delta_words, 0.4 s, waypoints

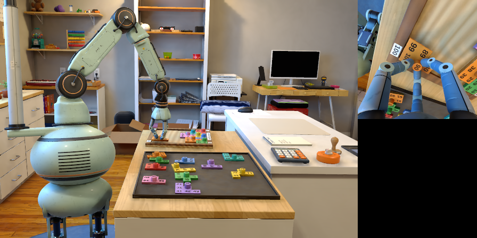R -84 429 1595, -3 100 4, 100 3 -3, 16, tips 0 -17 146, 14 8 146, -13 7 146. Base. Camera 1197, 0 21 98, 100 -2 0

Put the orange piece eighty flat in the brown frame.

R left 2 down 12 near 1 tipaway 0 close 15t500507497i493495496m507496496 B500500500
